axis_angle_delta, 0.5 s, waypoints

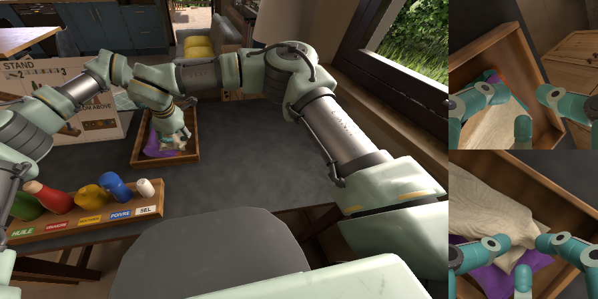R 541 79 83, 33 -1 -94, -94 0 -33, 27, tips 0 -22 147, 18 11 146, -19 11 146. L 764 179 92, 56 -15 -81, 83 9 55, 28, tips 0 22 147, 19 -11 147, -19 -11 147. Base. Head -10 48. Camera 104 -12 477, 65 -12 -75, -17 -98 0

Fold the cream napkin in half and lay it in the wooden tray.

right position: 0.0 -0.2 0.5; rotation: 0.81 0.42 -0.41 1.0; gripper: 4.5; thumb: 0.0 -1.3 0.0; index: 1.1 0.6 0.0; middle: -1.0 0.6 0.0
left position: 0.0 0.0 0.5; gripper: 4.5; thumb: 0.0 1.3 0.0; index: 1.1 -0.6 0.0; middle: -1.1 -0.6 0.0
base: 0.0 0.0 0.0
head: -0.1 0.0
